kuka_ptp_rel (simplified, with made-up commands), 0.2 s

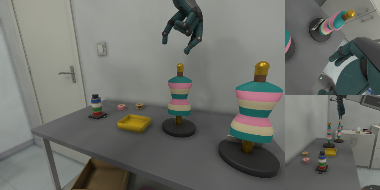R joints 22 106 122 -15 -111 62, 559 -231 1139, -16 44 -89, -9 -90 -43, 59, tips 14 11 122, 24 85 123, 6 85 123, -8 31 78, -18 32 70. Torso joints 699. Base. Camera 140 -317 1094, 87 43 -25, 43 -90 -4

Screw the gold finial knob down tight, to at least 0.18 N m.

END
